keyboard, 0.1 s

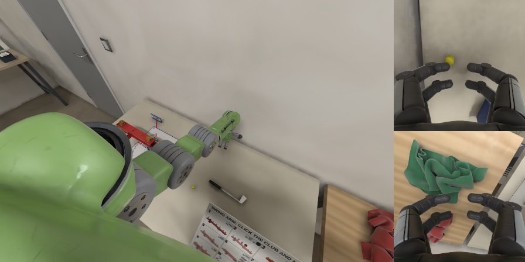R 651 653 -235, 0 100 0, -98 0 21, 28, tips 18 -22 130, 18 22 130, -18 22 130, -18 -22 130. L 181 822 520, 0 100 0, -39 0 -92, 27, tips 19 20 130, 18 -24 131, -18 -20 130, -18 19 130. Base. Camera 847, 0 79 61, 100 0 0

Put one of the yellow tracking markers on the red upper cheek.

L> r13 s1 q2 x1 index 0 3 0
